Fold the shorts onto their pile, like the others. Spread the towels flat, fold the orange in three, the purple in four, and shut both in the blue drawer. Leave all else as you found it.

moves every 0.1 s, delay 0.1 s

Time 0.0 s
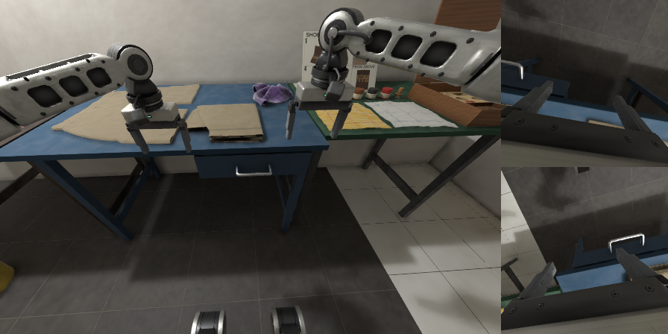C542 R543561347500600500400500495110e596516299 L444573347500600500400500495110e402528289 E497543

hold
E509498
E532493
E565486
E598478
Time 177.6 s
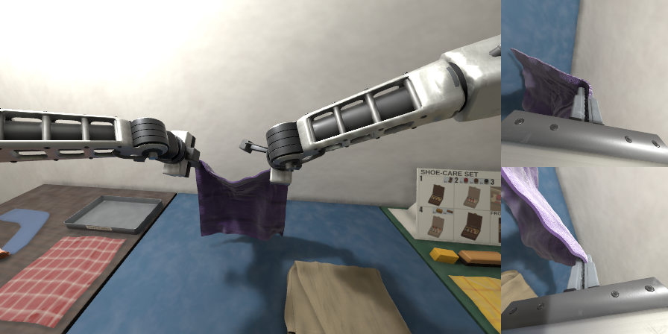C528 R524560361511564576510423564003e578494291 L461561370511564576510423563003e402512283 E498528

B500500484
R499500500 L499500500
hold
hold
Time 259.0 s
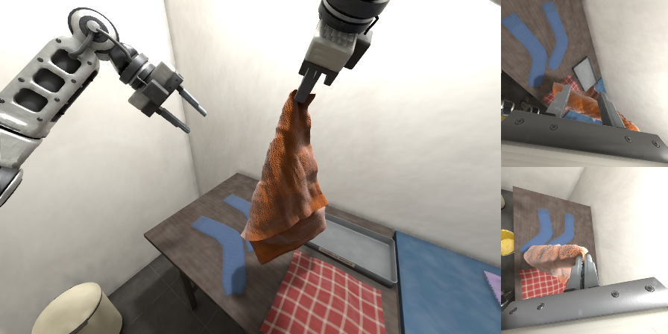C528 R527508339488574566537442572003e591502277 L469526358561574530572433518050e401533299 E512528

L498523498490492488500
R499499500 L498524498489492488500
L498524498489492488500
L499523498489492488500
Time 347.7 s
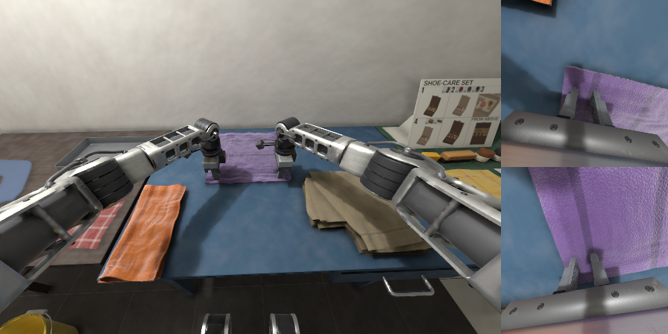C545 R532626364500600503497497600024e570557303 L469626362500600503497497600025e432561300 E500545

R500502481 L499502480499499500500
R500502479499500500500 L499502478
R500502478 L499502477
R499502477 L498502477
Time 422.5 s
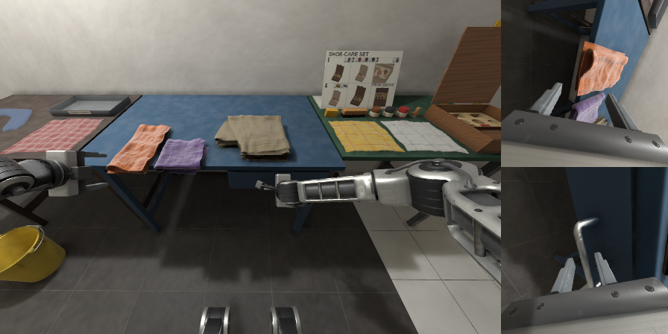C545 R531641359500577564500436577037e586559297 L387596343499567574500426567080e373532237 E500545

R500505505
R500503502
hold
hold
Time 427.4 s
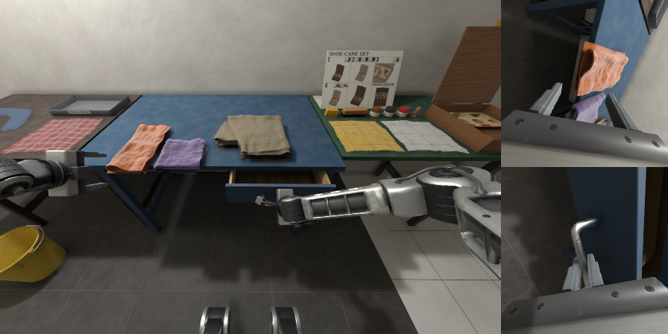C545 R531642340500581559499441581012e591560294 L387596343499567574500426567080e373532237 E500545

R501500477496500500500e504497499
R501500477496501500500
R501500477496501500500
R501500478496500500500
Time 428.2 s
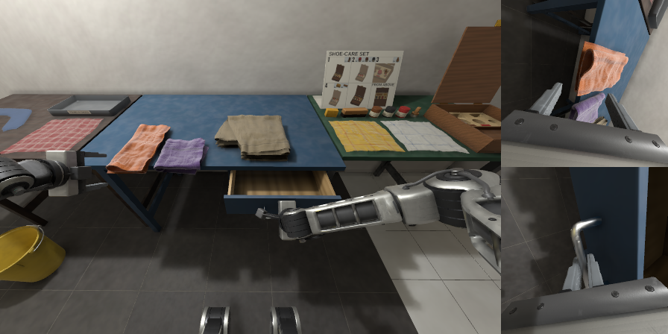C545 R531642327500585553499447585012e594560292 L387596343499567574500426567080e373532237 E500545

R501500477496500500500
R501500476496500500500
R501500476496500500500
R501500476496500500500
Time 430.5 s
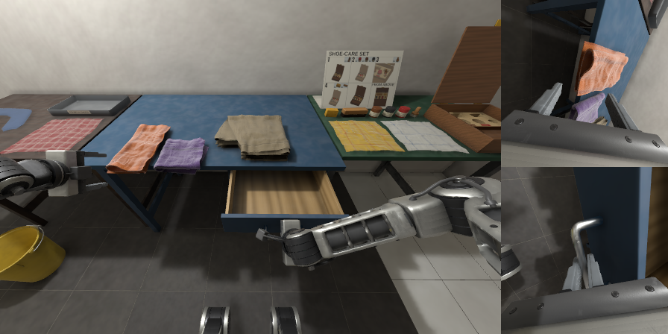C545 R531642309500589545499455589012e596562290 L387596343499567574500426567080e373532237 E500545

R500500483496500500500
R500500484
R500500487
hold
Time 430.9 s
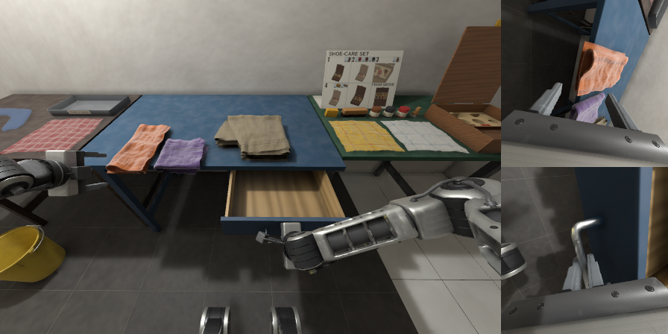C545 R531642305500590543499457590012e596563290 L387596343499567574500426567080e373532237 E500545

hold
hold
R500500489497500500500
R500500485
R500500483497500500500
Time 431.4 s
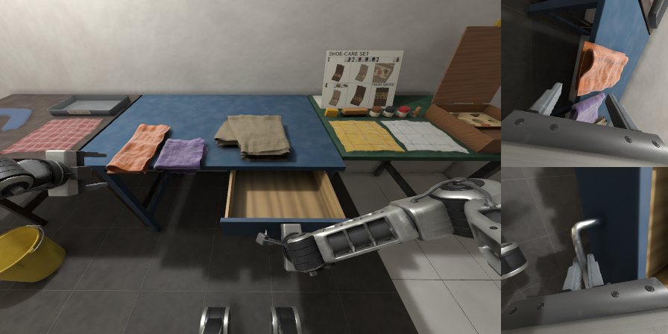C545 R531642304500591542499458591012e596563289 L387596343499567574500426567080e373532237 E500545

R500500484496500500500
R500500487
hold
hold
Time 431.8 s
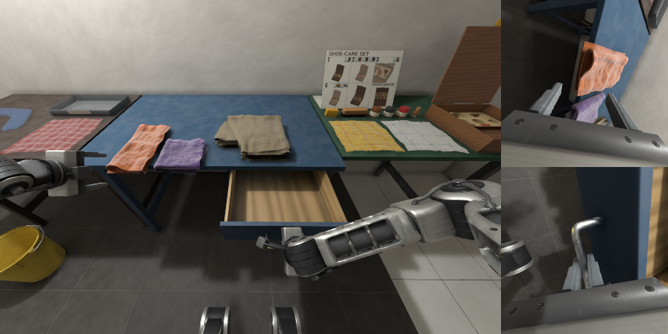C545 R531642301500591540499460591012e597563289 L387596343499567574500426567080e373532237 E500545

hold
R500500489
R500500485497500500500
R500500483
R500500484497500500500
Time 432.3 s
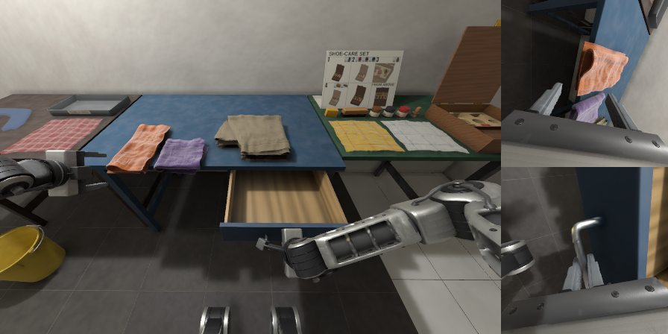C545 R531642300500592540499460592012e597564289 L387596343499567574500426567080e373532237 E500545

R500500487
hold
hold
hold
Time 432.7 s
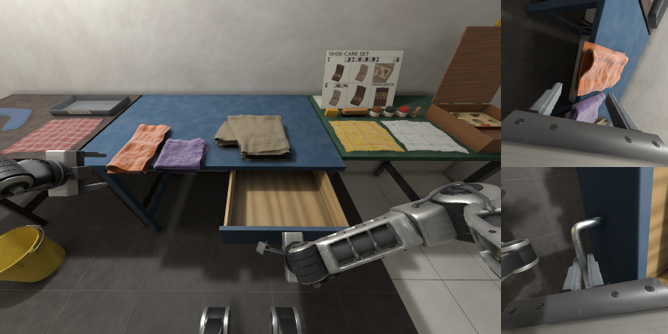C545 R531642298500592539499461592012e597564288 L387596343499567574500426567080e373532237 E500545

R500500489497500500500
R500500485496500500500
R500500483
R500500484497500500500
R500500487
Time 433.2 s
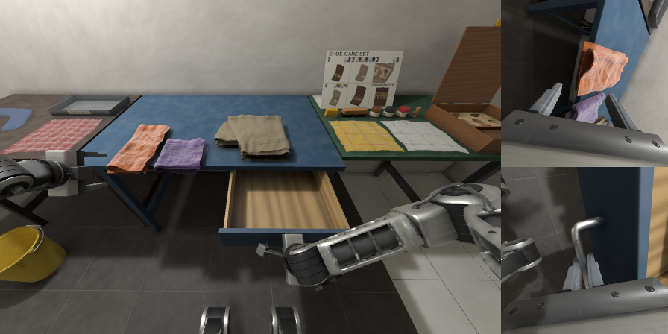C545 R531642296500593537499463593012e597565288 L387596343499567574500426567080e373532237 E500545

R500500490497500500500
hold
hold
R500500490
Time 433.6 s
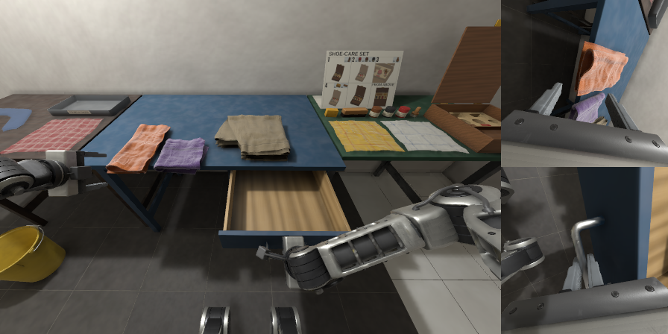C545 R531642294500593536499464593012e597565288 L387596343499567574500426567080e373532237 E500545

R500500486497500500500
R500500483496500500500
R500500484
R500500487
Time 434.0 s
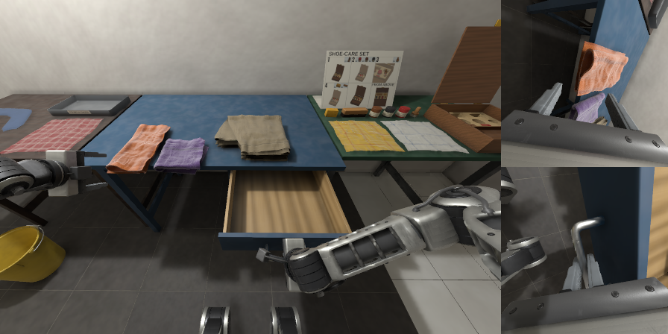C545 R531642292500594535499465594012e597566287 L387596343499567574500426567080e373532237 E500545

hold
hold
hold
R500500496
R500500498498500500510
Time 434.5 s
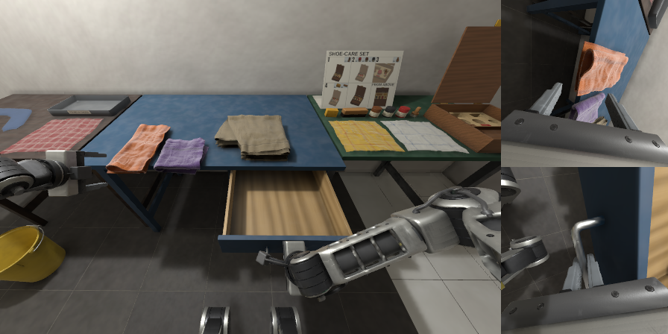C545 R531642291500594535499465594012e597566287 L387596343499567574500426567080e373532237 E500545

R500500499
hold
hold
R500500500500500500512
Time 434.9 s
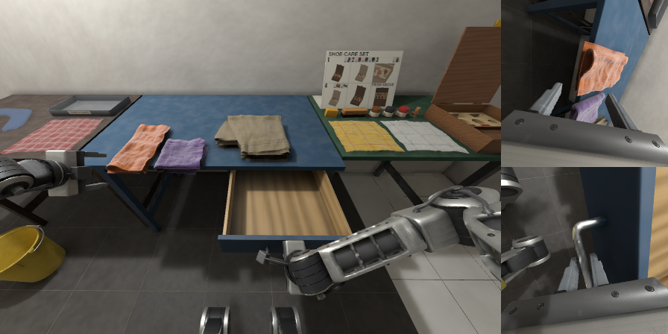C545 R531642290500594533499467594022e597566288 L387596343499567574500426567080e373532237 E500545

hold
hold
hold
R500494498 L503500500
R500487495499500500500 L507500500
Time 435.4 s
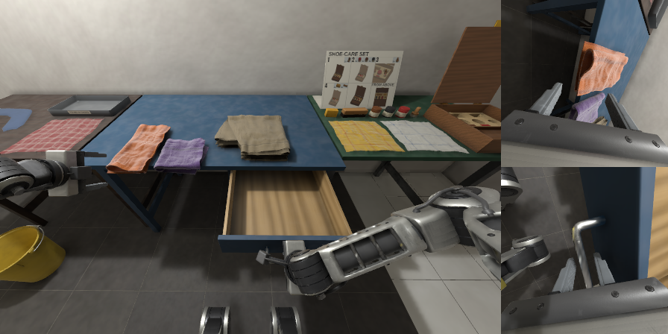C545 R531642290500594533499467594034e597565288 L387596343499567574500426567080e373532237 E500545

R500479492e503490504 L512500500
R501474491498500500503 L515501500
R501470492497501500500 L519502500
R502469493496501500500 L523502500
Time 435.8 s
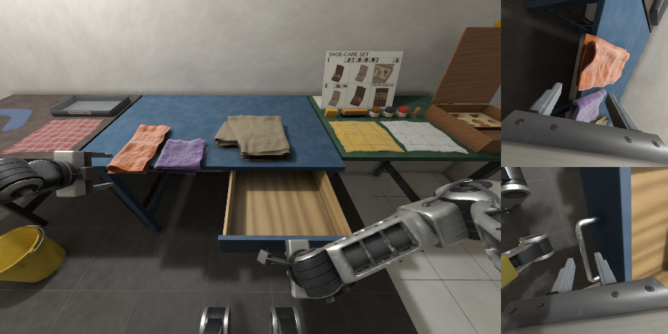C545 R531631287500595530500470595037e599561289 L394597343499567574500426567080e373533238 E500545

R510470495495500500500 L527502502501500500500
R520472497494500500503 L530503502501500500503
R526477499494500500500 L532503503
R519487500 L530502503501500500500
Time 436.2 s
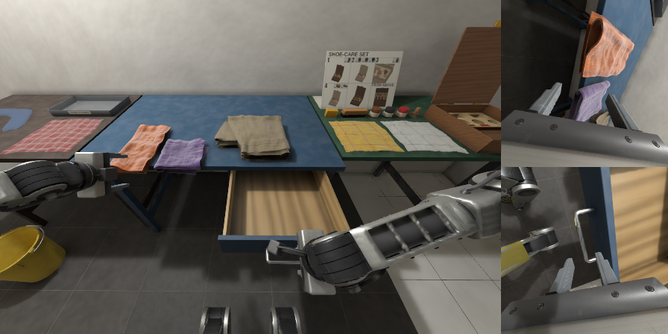C545 R539619285500597523500477597040e608552286 L406598344499566575500425566083e374538243 E500545

L518502502
L506501501
L500500500
hold
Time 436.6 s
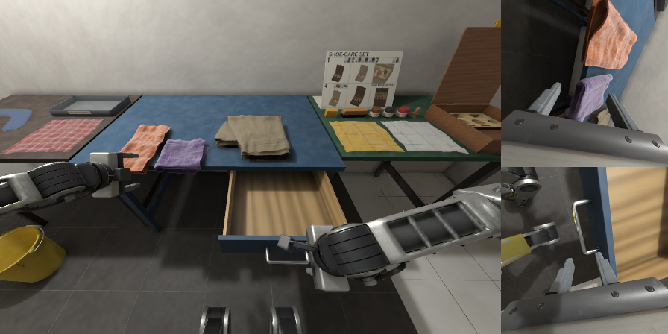C545 R540618285500598522500478598040e610550284 L411598344499566575500425566083e375541245 E500545

hold
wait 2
R505497503499500500500 L502500501500500500503
R510495507497500500500 L505501501
R516492511496500500500 L509501502
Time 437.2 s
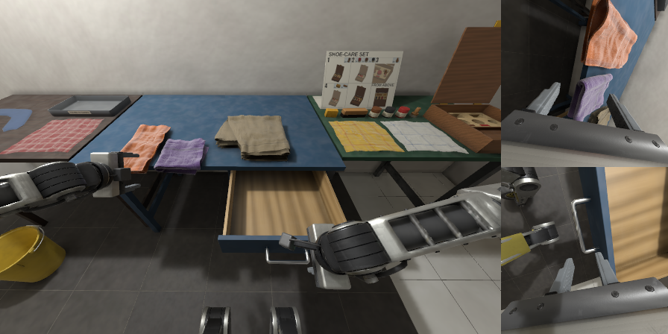C545 R542617287500598520500480598040e613548282 L412598345499566575500425566086e375541245 E500545

R522490515495500500500 L512502502
R528487517495500500500 L514502502
R531486518495500500500 L515502502e503506510
R533487517495500500500 L515502502500501500500
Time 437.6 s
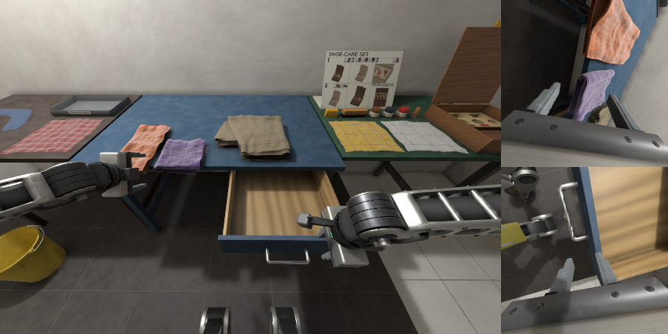C545 R554612294500599513500487599040e622539272 L417599346499566575500425566086e376544249 E500545

R534488515496500500500 L513502503
R535489512 L512502502
R535491510499500500500 L510501502
R536492508 L510501501
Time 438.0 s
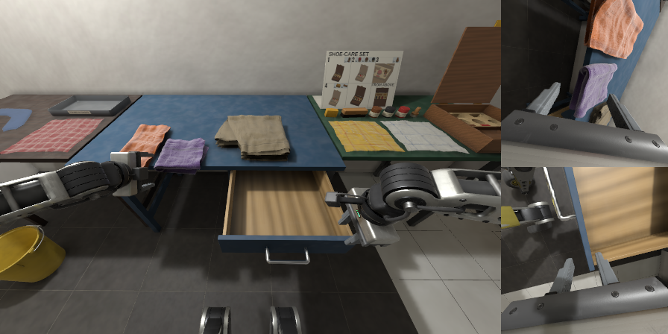C545 R567607298500600509500491600040e628535262 L422599346500566575500425566086e377546251 E500545

R536493507 L510502501
R537493507 L510502502
R537493507 L509501502501500500500
R538493506 L508501502
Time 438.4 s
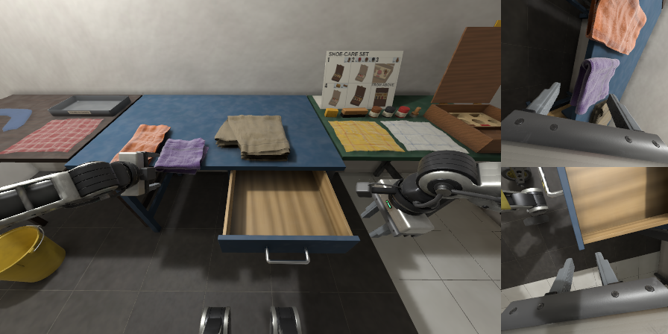C545 R582604302499600509500491600040e632533249 L426600347500566575500425566086e378549254 E500545

R538493506 L508501501
R539494506 L507501502
R539494505 L507501501
R540495504 L507501501
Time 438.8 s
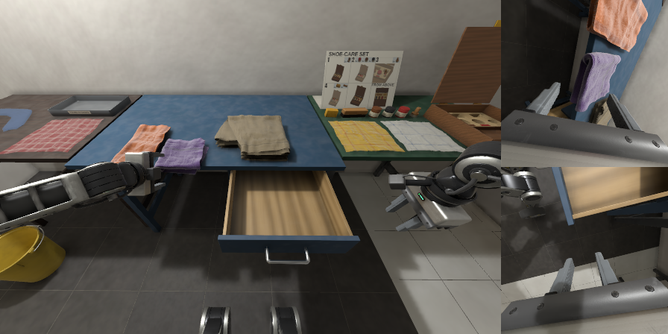C545 R601601305499600509500491600040e633532237 L430601348500565576500424565086e380551256 E500545

R540496503 L506501501
R541497503 L505501501
R541497502 L505500501501500500500
R538498502 L504500501
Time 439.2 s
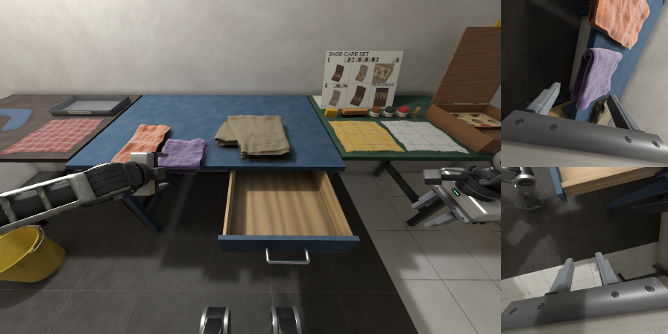C545 R619599306499600509500491600040e633531232 L432601348500565576500424565086e381553258 E500545

R533498501e500503496
R525499501 L501501500e500499501
R517499500500500499500e500502499 L501500500e500497501
R509500500
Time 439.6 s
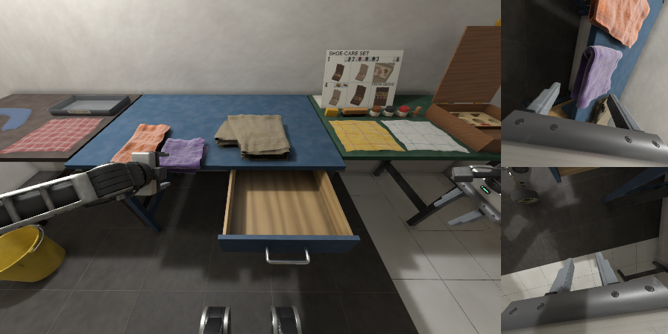C545 R630599306500600508500492600040e633532231 L433601348500564576500424564086e381553258 E500545

hold
hold
hold
L500501502500500500497
L501503504
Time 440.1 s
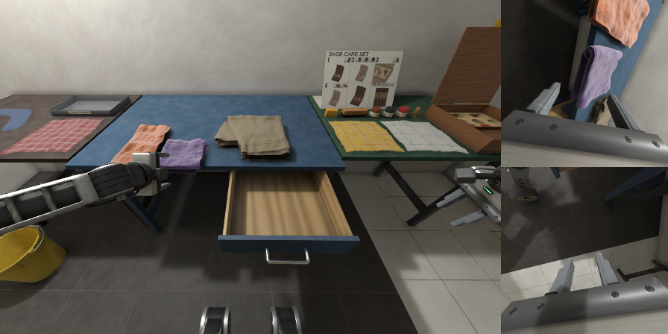C545 R631599306500600509500491600040e633532230 L433601349500565576500424565083e381553258 E500545

L501505507500500500497
L500507510500500500492
L500509512
L501510513500500500497
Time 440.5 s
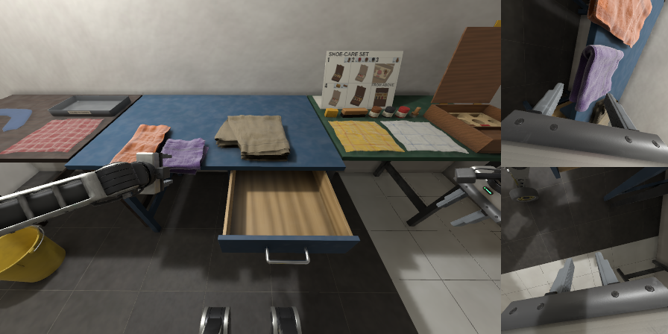C545 R631599306500600509500491600040e633532230 L433604353500565576500424565075e383556261 E500545

L500511513
L500511513
L500511512
L500510512
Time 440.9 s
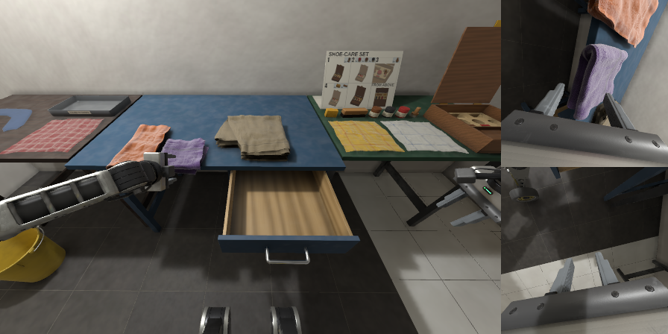C545 R631599306500600509500491600040e633532230 L433608358500565576500424565072e385558263 E500545

L500511513
L500511513
L501510511
L500508509e507510503
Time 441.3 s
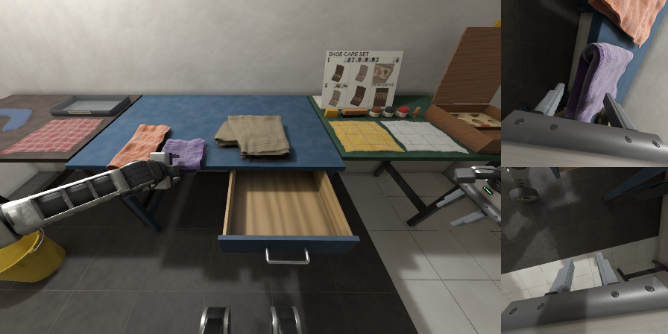C545 R631599306500600509500491600040e633532230 L433614364500565576500424565072e389562267 E500545

L500507507
L500505504
L500502502
hold
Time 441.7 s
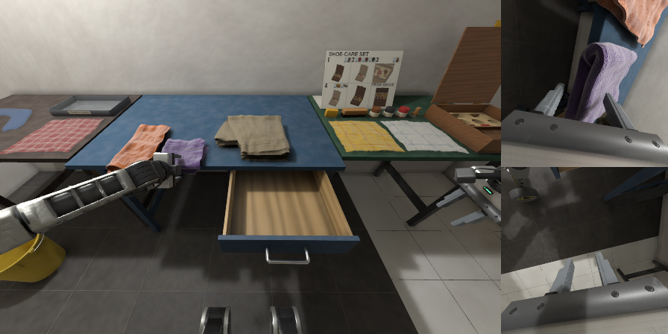C545 R631599306500600509500491600040e633532230 L434616366500565576500424565072e391565268 E500545

hold
L500503498
L501506496500500500496
L505506495501501499500e508523487
L501505495500500500486e515539477
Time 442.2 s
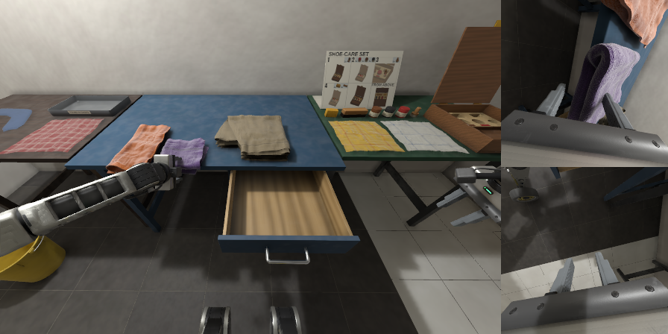C545 R631599306500600509500491600040e633532230 L435617365501564577500423564068e392569265 E500545

L495504496e512529482
L496499501500499500486
L499495505
L500495506500500500490
